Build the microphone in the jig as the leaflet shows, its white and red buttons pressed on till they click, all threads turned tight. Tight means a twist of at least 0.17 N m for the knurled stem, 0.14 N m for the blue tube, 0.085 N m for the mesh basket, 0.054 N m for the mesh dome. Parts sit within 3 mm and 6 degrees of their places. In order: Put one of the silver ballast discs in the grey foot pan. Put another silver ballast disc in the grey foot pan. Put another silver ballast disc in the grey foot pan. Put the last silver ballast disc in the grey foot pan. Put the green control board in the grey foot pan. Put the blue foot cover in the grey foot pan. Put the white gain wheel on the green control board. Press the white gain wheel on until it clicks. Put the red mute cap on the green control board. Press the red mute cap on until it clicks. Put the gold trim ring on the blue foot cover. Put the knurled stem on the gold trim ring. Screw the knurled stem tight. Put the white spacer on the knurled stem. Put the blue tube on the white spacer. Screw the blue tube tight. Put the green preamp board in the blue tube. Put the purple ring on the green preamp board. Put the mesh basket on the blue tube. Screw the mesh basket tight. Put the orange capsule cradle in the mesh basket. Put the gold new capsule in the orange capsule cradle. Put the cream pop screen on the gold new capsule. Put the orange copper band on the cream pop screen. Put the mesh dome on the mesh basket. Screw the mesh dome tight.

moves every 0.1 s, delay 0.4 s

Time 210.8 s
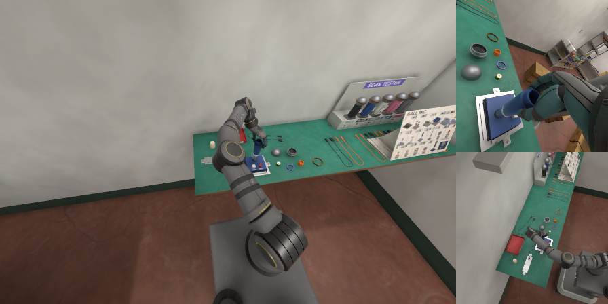C551 R541647386503600502573499432035t512513604i520561605m505561605e501596325

R500499500498485502500t500499500i500502500m500502500
R500498501498473502500t500498499i500502499m500502499
R500498501499462501500t500497500i500503500m500503500e473487476
R501499501500452500500t500495500i500507500m500508500
R501499500500445500500t500498500m500507500
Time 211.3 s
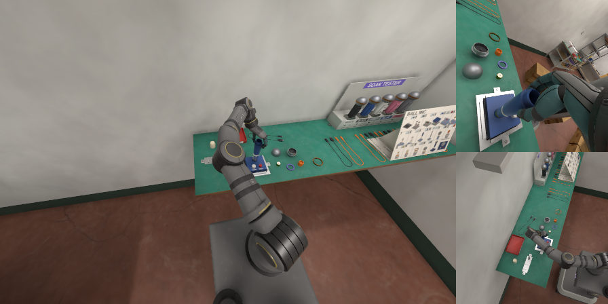C551 R541647386501600501579500438038t512512604i521562606m505562606e500595323

R501499500500440499500m500505500
R500500500500439499500
R500500500500440500500
R500500500500443500500i499500500
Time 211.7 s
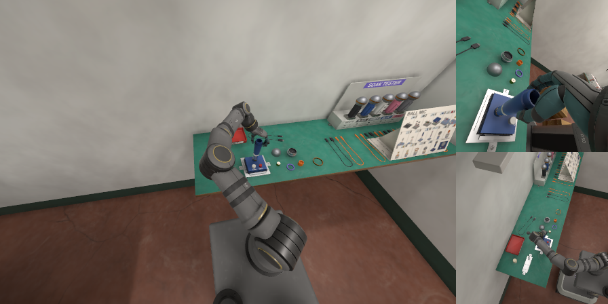C551 R541646386499600500600501490048t512508604i521569606m505569606e490587312

R500500500500450500500
R500500501501458500500
R500499502501465500500
R501499501501470500500
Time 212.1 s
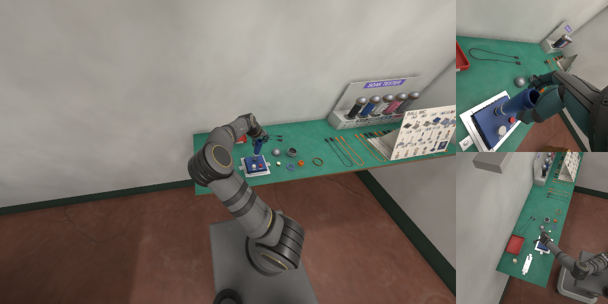C551 R541646386500600499578501562049t512509604i520570606m505571606e494569301

R501499501500473500500
R501498501500475500500
R500498501500475500500
R500499500500475500500
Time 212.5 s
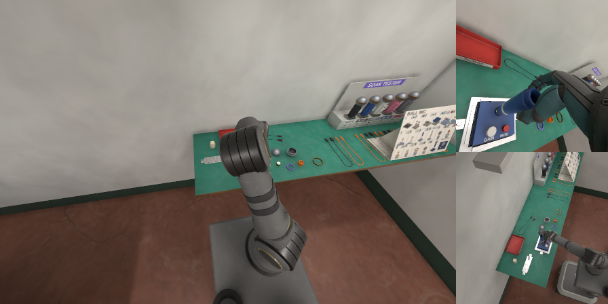C551 R540647386500600500540500592049t512509604i520570606m505571606e514555299

R500499500500473501500
R500499501500471501500
R500499501500467501500
R499499501500462501500e534509507
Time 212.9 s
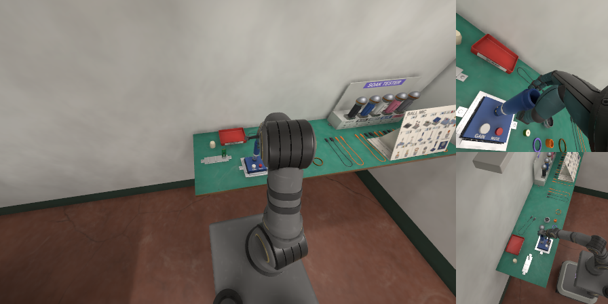C551 R540647386501600500508500600049t512509604i520570606m505571606e531552299

R499499501500453501500
R499499501500446501500
R501500500500442501500
R501500499500440500500
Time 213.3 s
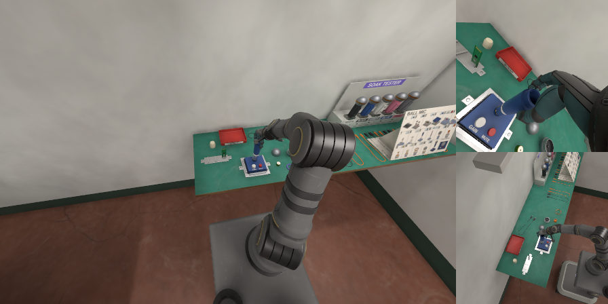C551 R540646386501600500468501595049t512509604i520570606m505571606e546553300

R501501499500439500500
R501501499500440500500
R501501499499445500500
R501500499499452500500
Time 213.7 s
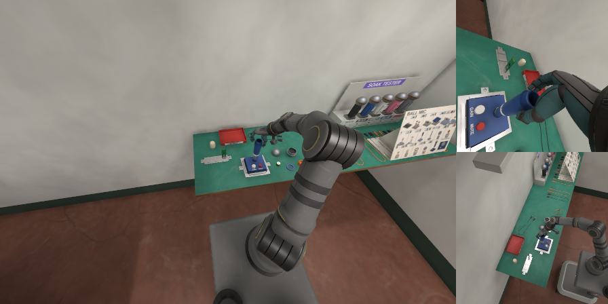C551 R540646387500600500413500549049t512509604i520570606m505571606e556562308

R500500500499464500500
R500500500499474500500
R500499500500486500500
R500499499500494500500
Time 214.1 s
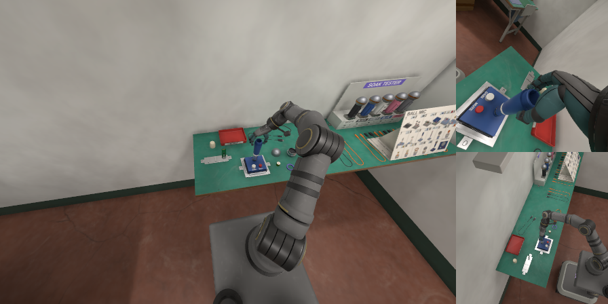C551 R540646386500600501402500480049t512509604i520570606m505571606e558576320

hold
hold
hold
Rt501503501i500498500m500497500
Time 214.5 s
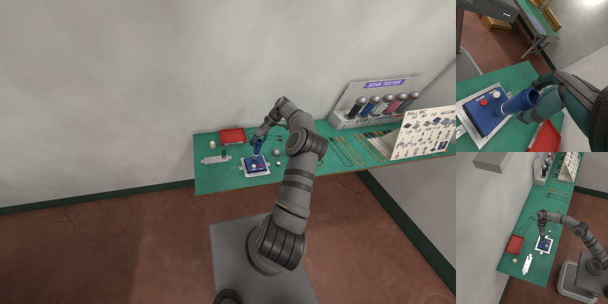C551 R540646386500600500410500457049t512509604i520570606m505571606e556582324

R499500500t501506501i500495500m500495500
R499500500500499500500t500505500m500495500
Rt500504500i500495500m500494500
Rt500499500i500495500m500494500
Ri500495500m500494500
R500499500500508500500i500494500m500497500
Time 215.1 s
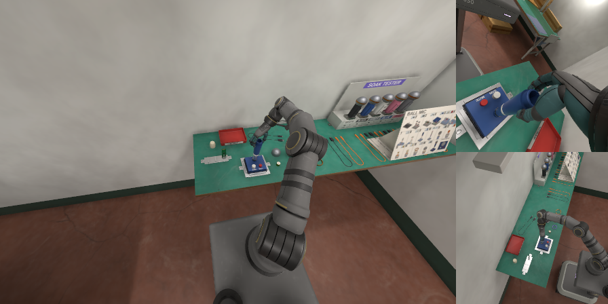C551 R540646386500600500410500457041t513512605i520566606m505567606e556582324

R500499501500517500500t500501500i500499500
R501499500500530500500t500507499i500499499m500497499
R501500501500540500500t501511498i500497499m500495498
R501500500500550500500t501511498i500496499
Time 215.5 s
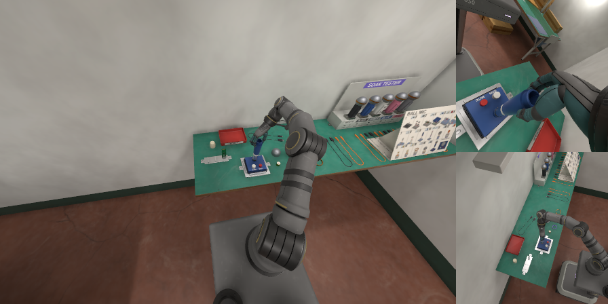C551 R540646386500600500409500458038t513511605i520561606m505561606e556581324

R500499500500557500500t502511499i499494499m500494498
R500499500500561500500
R500499500500563500500
R500500499500562500500
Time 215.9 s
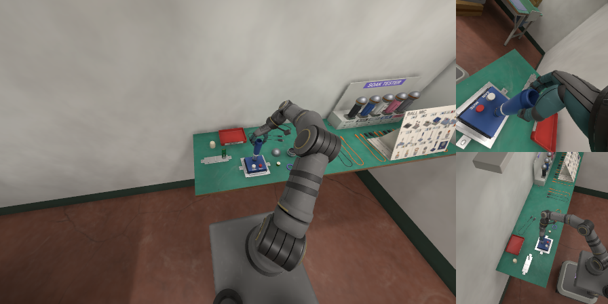C551 R540647386500600500400500504035t512513604i520561605m505561605e559571316

R501500499500560500500
R501500499500554500500
R500500499500547500500
R499500500501539500500
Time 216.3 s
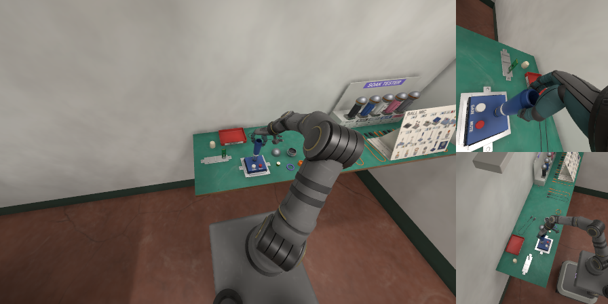C551 R540647387500600500433500574035t512513605i520561605m505561605e553558304

R499501500501533500500
R499501500500529500500
R499501499499527499500
R499500500499527499500
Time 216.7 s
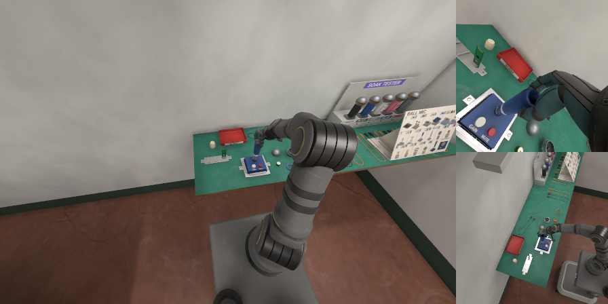C551 R541647386500600500489500599035t512514605i520561605m505561605e540552299

R499500500500527499500t504509499
R499500500500528499500
R499500500500530499500
R499500500500535499500e437536504
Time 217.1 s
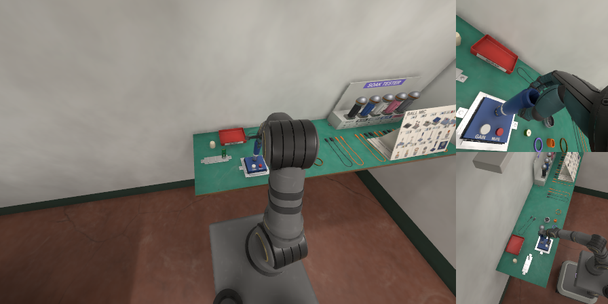C551 R541647386499600500526501597034t512514605i520562605m505561605e523553299

R499500500500542499500
R498499501500550499500
R499499501500556499500t500510498
R499500501499560499500
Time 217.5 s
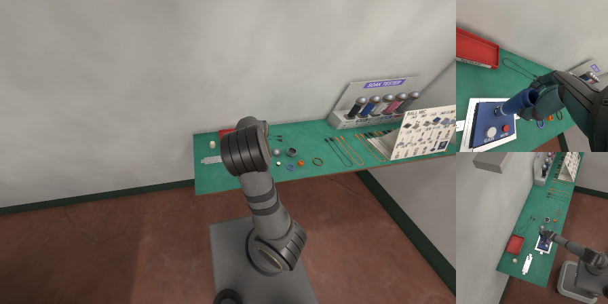C551 R541647386499600500561501579035t514514605i520562605m505560605e504561300

R499500500499561499500
R499500500499557499500
R499500499499550499500
R499500499499539499500
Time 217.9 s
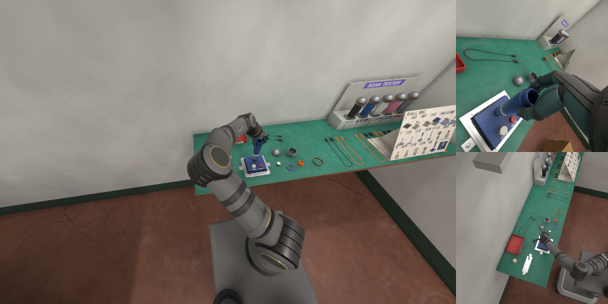C551 R541647386499600501597501523035t513513604i520561605m505560605e488581306

R500500499499528500500
R500500500499516500500
hold
hold
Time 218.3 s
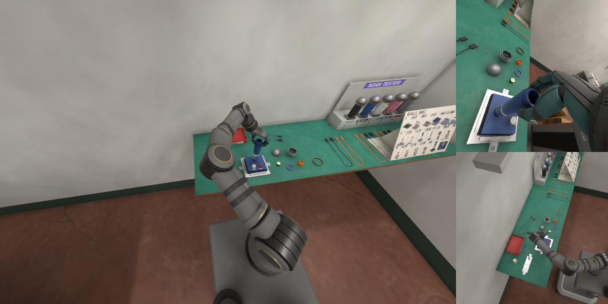C551 R541647386500600501591500459035t513513604i520561605m505560605e495592319

Rt502507499i499496499m500497499
hold
Rt502505500i500497500m500497500
Rt500502500i500499500m500499500
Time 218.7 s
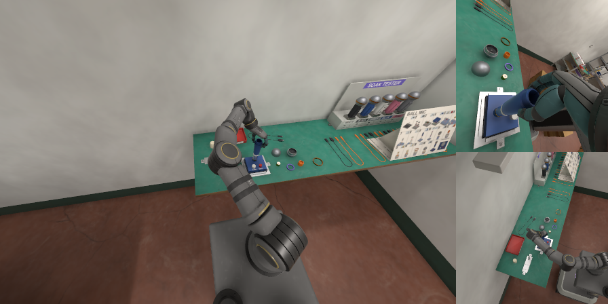C551 R541647386500600500585500447035t513513604i520561605m505560605e498594322

R500499500500498500500t500499500i500501500m500501500
R501500500500492500500t500499500
R501500501500484500500t500498500i500502500m500502500
R501500501500472500500t500498500i500502500m500502500
R500499501500461500500t500495500i500507500m500507500
R500499500500450500500t500497500m500509499e477475464
R500499500500443500500m500506500
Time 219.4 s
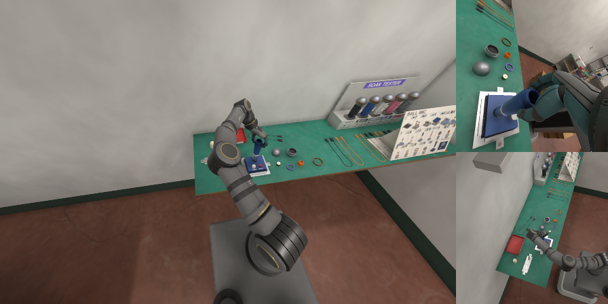C551 R541647386501600500588499452038t513512604i520563605m505562605e496593320

R501500500500439500500
R501500500500439500500
R501501500500444500500m500499500
R500500500500450500500t500501500
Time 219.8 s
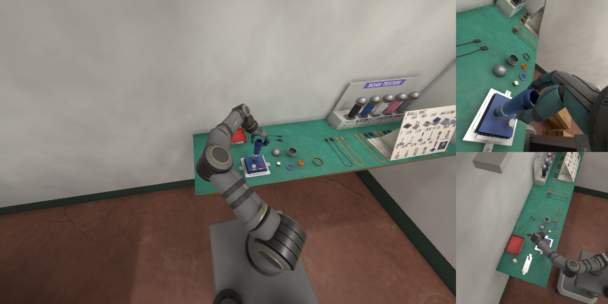C551 R541646386500600500600500503048t512508604i520569605m505570605e489583308

R500500501501459500500
R500499501501465500500
R501498501501470500500
R501498501500473500500
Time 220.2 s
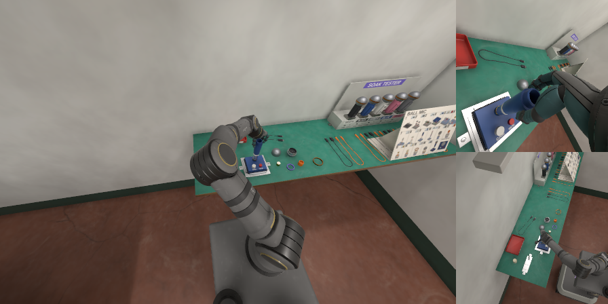C551 R541647386500600499571501570049t512508604i520570605m505570605e500563300

R501498501500474500500
R500499501500475500500
R500499501500474500500
R500499501500472501500
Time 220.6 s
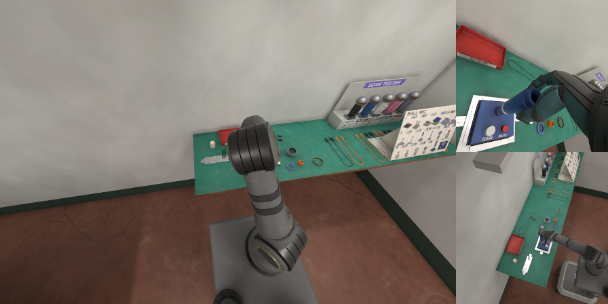C551 R540647386500600500534500594048t512509604i520570605m505570605e520553299

R500499501500468501500
R500499500500464501500
R499499501500456501500
R499499501500448501500
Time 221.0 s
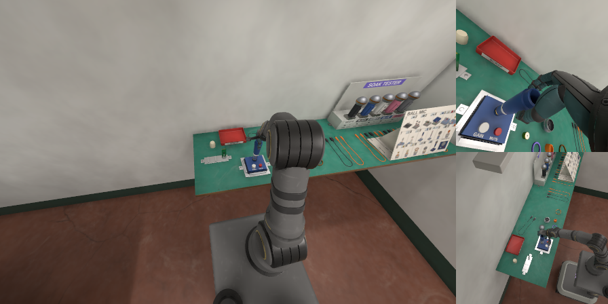C551 R540647386501600500501500600048t512509604i520570605m505570605e537552299

R500500501500442501500
R500500500500439501500
R500501499499438501500
R501501499499439500500
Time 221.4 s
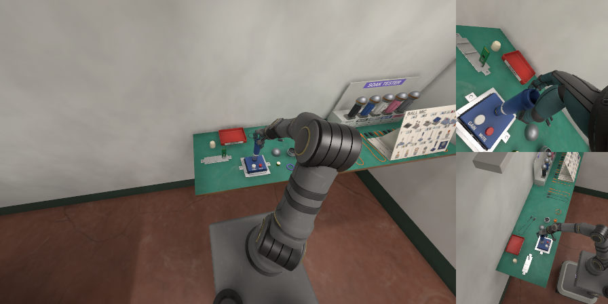C551 R540646387501600500453501588048t512509604i520570605m505570605e551556302

R501501499499443500500
R501500499499450500500
R500500499500462500500
R500500499500473500500
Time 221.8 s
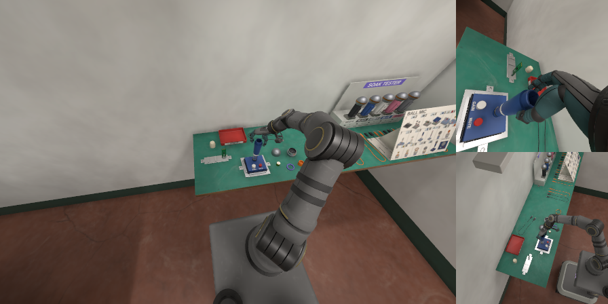C551 R540646387500600501404500530048t512509604i520570605m505570605e560568313

R500500499500485500500
hold
hold
R500499500
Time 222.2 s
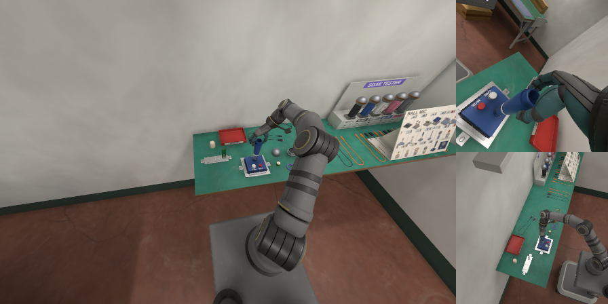C551 R540646386500600501404500470048t512509604i520570605m505570605e558580322

hold
Rt500503500i500497500m500497500
Rt500505500i500495500m500495500
R500500500500499500500t500505500i500495500m500495500
Rt500505500i500495500m500495500
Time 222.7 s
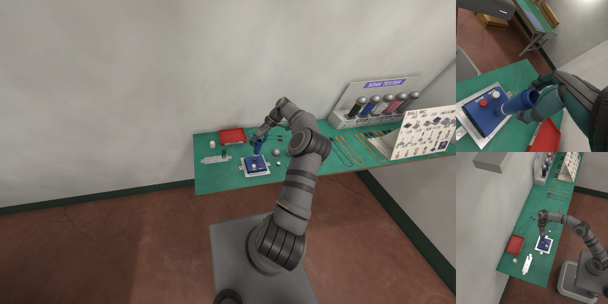C551 R540646386500600500408500462048t512509604i520570605m505570605e558581323

Rt500504500i500495500m500495500
R500499500500499500500t500499500i500495500m500495500
R500499500500500500500i500499500m500497500
R500500500500508500500t500504499m500499499
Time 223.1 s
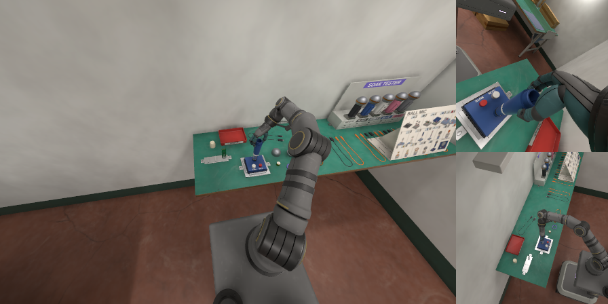C551 R540646386500600500408500461039t513513604i520565605m505565605e558581323

R500500500500517500500t501510499i500498500m500498499
R500499500500529500500t501512498i499496499m500497498
R500499501500539500500t501511499i499495499m500495499
R499499501500549500500
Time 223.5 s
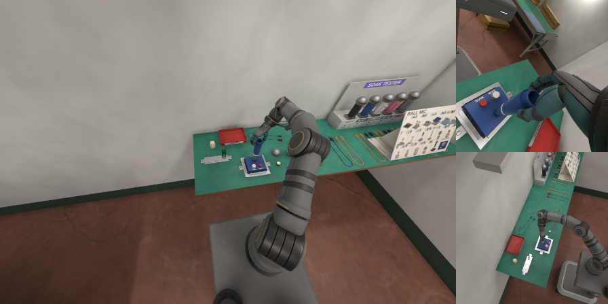C551 R540646386500600500407500463037t513512604i520563605m505562606e558581323

R499499500500556500500e493459467
R500499500500559500500
R501500500500560500500
R500500501501560500500
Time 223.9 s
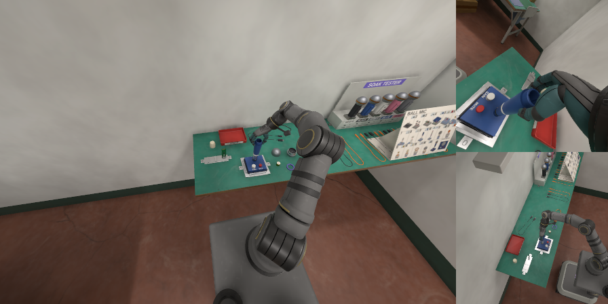C551 R540646386500600500400500509035t512514604i520562605m505562605e560571315

R500500500501558500500
R500500500500552500500
R500500500500545500500
R500500501500537499500
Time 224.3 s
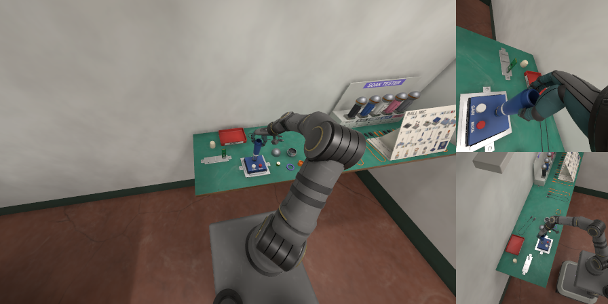C551 R540647387500600500435500576035t512514604i520562605m505562605e553558303

R500500501500532499500
R500500501500528499500t503510498i500495499
R500501500500526500500
R500501500500525499500
